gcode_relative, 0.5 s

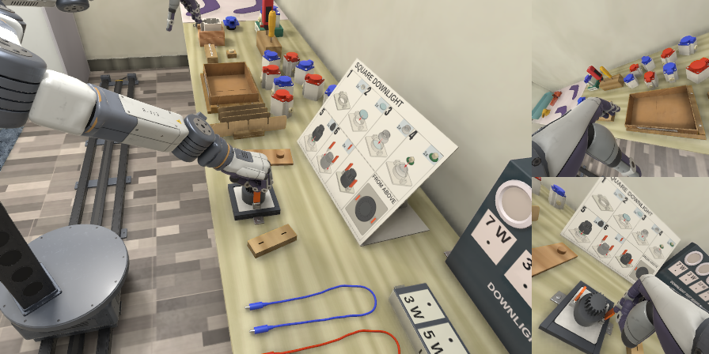R 365 -643 884, 15 -9 -98, 82 -55 18, 0, tips 21 44 80, 17 49 125, 6 44 74, -10 40 66, -22 38 60. L 620 -62 1057, 0 0 -100, -100 0 0, 96, tips 15 12 123, 21 -106 124, 4 -106 125, -13 -107 122, -28 -104 102. Base. Camera -83 -1058 1468, 56 49 -67, 68 -73 4

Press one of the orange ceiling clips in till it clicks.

T1 G91 G1 X13.7 Y9.8 Z32.0
T1 M100 (index) 0.0 1.9 -0.1
